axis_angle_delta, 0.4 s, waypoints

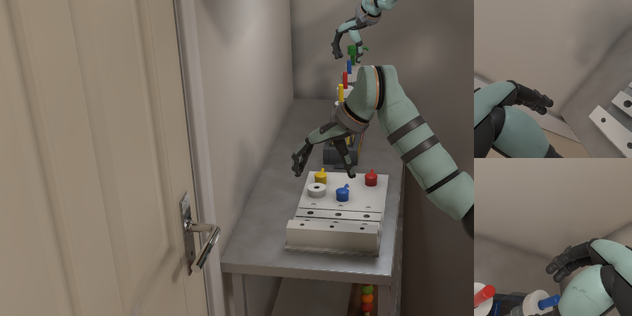R 603 -284 218, 0 0 -100, 90 -43 0, 50, tips 12 8 104, 20 71 105, 5 70 106. L 490 292 190, 0 1 -100, -100 -9 0, 81, tips 13 10 103, 18 -89 104, 3 -89 105. Base. Camera 121 1466 828, 38 -81 -44, -92 -39 -7

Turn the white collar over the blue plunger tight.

right position: 0.5 -2.7 -0.3; rotation: 0.01 0.00 1.00 24.8; gripper: 5.0; thumb: 0.0 0.0 0.0; index: 0.0 0.0 0.0
left position: 0.0 0.0 0.0; rotation: 0.93 0.35 0.11 0.1
base: 0.0 0.0 0.0
